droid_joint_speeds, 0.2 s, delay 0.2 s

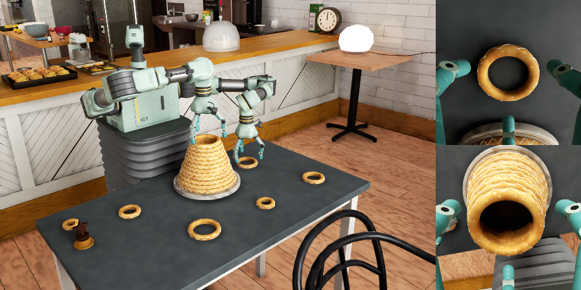R joints 114 8 -92 95 -101 109 4, 424 38 215, 0 0 -100, -68 -73 0, 126, tips 0 -72 147, 61 35 147, -61 36 147. L joints 83 60 -84 127 -130 112 67, 389 274 44, 0 0 -100, 80 60 0, 104, tips 0 60 147, 51 -30 147, -52 -30 147. Torso joints 270. Base. Camera 1534 -763 759, -73 56 -40, 62 78 -3

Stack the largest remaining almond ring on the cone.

[-0.01, 0.16, -0.21, -0.33, -0.04, 0.01, -0.53, 0.18, 0.000, 0.018, 0.000, -0.008, -0.006, 0.000, 0.009, -0.006, 0.000, 0.00, 0.01, 0.00, 0.00, 0.00, 0.00, 0.00, 0.27, 0.000, 0.000, 0.000, 0.000, 0.000, 0.000, 0.000, 0.000, 0.000, 0.000, 0.000, 0.000, 0.00]
